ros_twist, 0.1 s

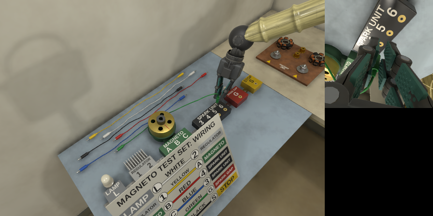R 637 -443 922, -6 38 -92, -99 -17 -1, 11. Camera 371 102 1626, 45 -38 -81, -71 -70 -7

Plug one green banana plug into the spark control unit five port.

twist: {linear: {x: -0.041, y: -0.005, z: -0.028}, angular: {x: 0.07, y: -0.03, z: -0.01}}
gripper: {position: 0.000}
